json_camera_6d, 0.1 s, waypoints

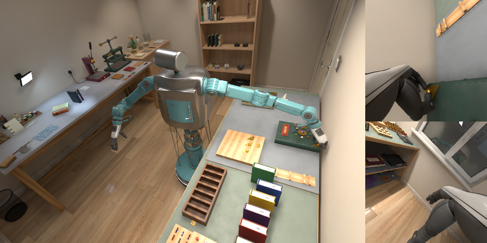R -433 150 1325, 15 76 63, -37 64 -67, 96, tips 15 -12 123, 21 106 124, 4 106 125. L 826 143 1141, 45 58 68, -25 -65 72, 3, tips 17 -33 106, 19 -58 109, 7 -44 67. Base. Camera 1014, -15 -76 -63
{"right": {"position": [-0.433, 0.150, 1.325], "rotation": [0.917, 0.130, -0.378, -0.369, 0.639, -0.675], "gripper": 0.096, "thumb": [0.015, -0.012, 0.123], "index": [0.021, 0.106, 0.124], "middle": [0.004, 0.106, 0.125]}, "left": {"position": [0.826, 0.143, 1.141], "rotation": [-0.855, 0.495, 0.152, -0.248, -0.649, 0.719], "gripper": 0.003, "thumb": [0.017, -0.033, 0.106], "index": [0.019, -0.058, 0.109], "middle": [0.007, -0.044, 0.067]}, "base": [0.000, 0.000, 0.000]}

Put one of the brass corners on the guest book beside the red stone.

{"right": {"position": [-0.433, 0.149, 1.325], "rotation": [0.917, 0.130, -0.378, -0.369, 0.639, -0.675], "gripper": 0.096, "thumb": [0.015, -0.012, 0.123], "index": [0.021, 0.106, 0.124], "middle": [0.004, 0.106, 0.125]}, "left": {"position": [0.826, 0.141, 1.141], "rotation": [-0.856, 0.494, 0.151, -0.248, -0.649, 0.719], "gripper": 0.005, "thumb": [0.017, -0.032, 0.107], "index": [0.019, -0.060, 0.109], "middle": [0.007, -0.044, 0.067]}, "base": [0.000, 0.000, 0.000]}
